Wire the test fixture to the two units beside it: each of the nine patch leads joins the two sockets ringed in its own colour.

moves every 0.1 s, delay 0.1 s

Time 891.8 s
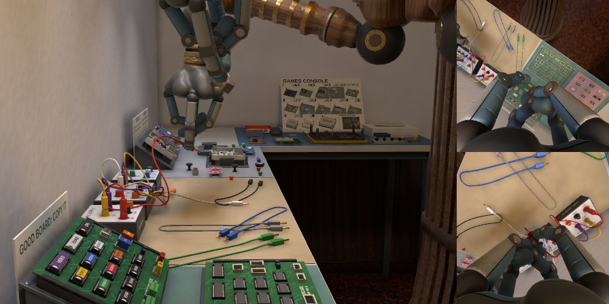C511 R474554550486599501401486505000t500520648i513500676m500476607r487501676e503460649 L495508451521593530597485480000t500480650i520500679m500524607r480500679e575457388

R486496497501514513500e493509490
R486496496502513513500e494500484
R485496496502513513500e495491478 Lt500494491
R484497496503513512500e493497476
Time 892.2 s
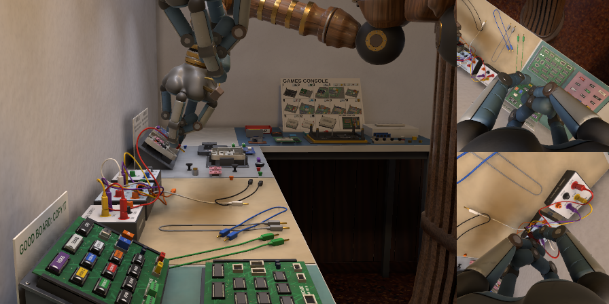C511 R466553548468594508409467524000t500520648i513500676m500476607r487501676e501460643 L494508451521593530597485480000t500480650i520500679m500524608r480500679e575457388

R482499497504513512500e489512476 Lt500494491
R480501497505513513500e488514473
R479501498505513513500e490507468
R477502498506512512500e492502465 Lt500494494
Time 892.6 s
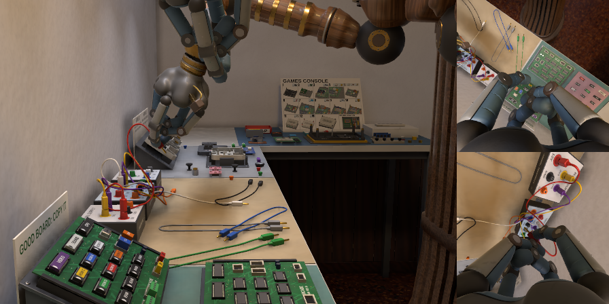C511 R456552547455586522423449539000t500520649i513500676m500475607r487501676e496463632 L494508451521593530597485480000t500480648i520500679m500524607r480500679e575457388

R474505499507512512500e493504462 Lt500494495
R471506501508512513500e493508462 Lt500494495
R469508505508510513500e494510466
R470512512508507511500
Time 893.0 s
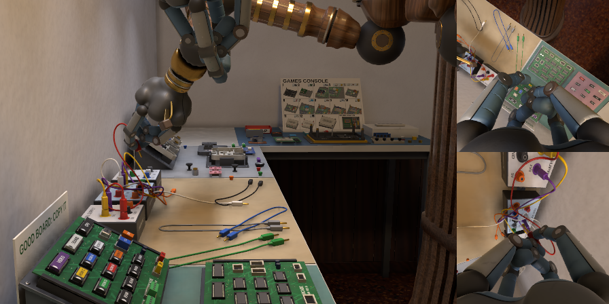C511 R443555548446573541441432544000t500520648i513500676m500476607r487501676e494466616 L494508451521593530597485480000t500480650i520500679m500524608r480500679e575457388

R473517518507504509500 Lt500494491
R483521515504501505500
R494521508e497513497
R499513504500499501500 Lt500494493
